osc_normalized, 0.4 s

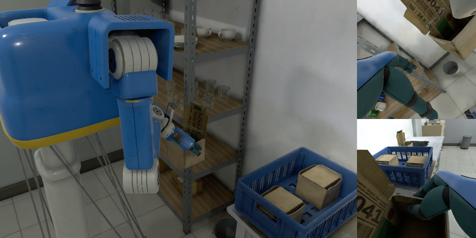R 381 -82 102, 70 10 -71, 3 -99 -11, 0, tips 15 37 124, 21 49 125, 4 52 124. L 267 146 131, 0 0 -100, -100 0 0, 96, tips 15 12 123, 21 -106 124, 4 -106 125. Base. Camera -233 -913 771, 47 75 -46, 85 -53 0

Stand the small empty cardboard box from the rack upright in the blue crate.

[0.000, 0.010, 0.001, 0.000, 0.000, 0.000, 1.00, 0.000, 0.000, 0.000, 0.000, 0.000, 0.000, 0.000, 0.000, 0.000, 0.000, 0.010, -0.002, 0.000, 0.000, 0.000, -1.00, 0.000, 0.000, 0.000, 0.000, 0.000, 0.000, 0.000, 0.000, 0.000, 0.000, 0.003, 0.000]
